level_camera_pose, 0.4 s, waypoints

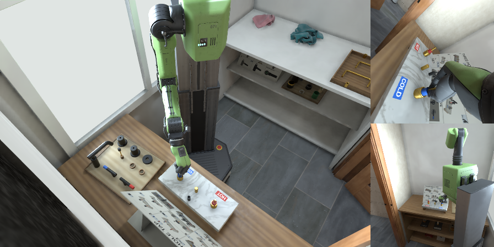R -61 1021 516, -28 92 -27, 53 -9 -85, 0, tips 14 39 124, 17 55 125, 6 45 63, -11 43 55. Camera 1160, -3 79 62, 100 3 0
R485755379472592473553491415000t500500500i500500500m500500500r500500500

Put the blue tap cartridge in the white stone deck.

R485759379473593475553493415001t504520492i503478490m500500501
